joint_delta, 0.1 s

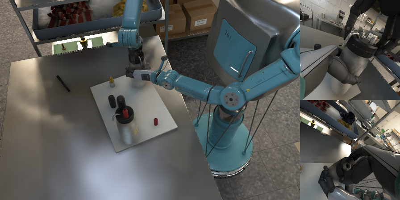R joints 100 31 -115 87 -79 105 5, 433 -267 1032, 0 0 -100, -67 -75 0, 64, tips 15 7 124, 25 86 125, 6 86 125. L joints 38 -12 -66 57 30 -14 71, 430 -276 942, -17 -88 -43, -98 19 1, 73, tips 16 -7 125, 22 -99 126, 5 -90 126. Torso joints 405. Base. Camera 758 554 1888, -25 -53 -81, -89 46 -3

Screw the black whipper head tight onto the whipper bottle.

R477509521404614494662486t502526497i498487500m499488498 L499499499493498503498485t499468496i500510502m500512499 B500500500
